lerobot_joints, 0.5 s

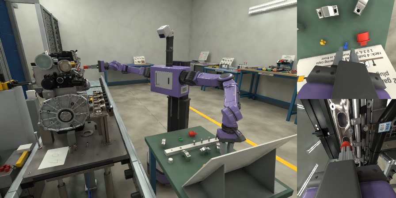R joints 112 77 83 120 -8 82 -34, 604 -404 457, 91 -42 0, 0 0 -100, 3. L joints 129 80 29 64 81 87 -5, 427 672 84, 0 0 -100, -67 75 0, 24. Torso joints 666. Base. Camera 1169 886 587, -66 -69 -30, -72 70 -2
{"right_j1.pos": 112.1, "right_j2.pos": 77.1, "right_j3.pos": 83.1, "right_j4.pos": 120.0, "right_j5.pos": -7.6, "right_j6.pos": 81.6, "right_j7.pos": -34.4, "right_grip.pos": 3, "left_j1.pos": 129.3, "left_j2.pos": 79.7, "left_j3.pos": 28.8, "left_j4.pos": 64.5, "left_j5.pos": 80.9, "left_j6.pos": 86.8, "left_j7.pos": -4.8, "left_grip.pos": 26, "t1.pos": 666.0, "forward.pos": 0.0, "left.pos": 0.0, "turn_left.pos": 0.0}

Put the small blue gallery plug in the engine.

{"right_j1.pos": 108.5, "right_j2.pos": 73.9, "right_j3.pos": 85.3, "right_j4.pos": 111.9, "right_j5.pos": -6.3, "right_j6.pos": 75.5, "right_j7.pos": -32.7, "right_grip.pos": 0, "left_j1.pos": 113.3, "left_j2.pos": 75.0, "left_j3.pos": 31.2, "left_j4.pos": 60.2, "left_j5.pos": 94.7, "left_j6.pos": 74.0, "left_j7.pos": -1.7, "left_grip.pos": 26, "t1.pos": 666.7, "forward.pos": 0.0, "left.pos": 0.0, "turn_left.pos": 0.0}
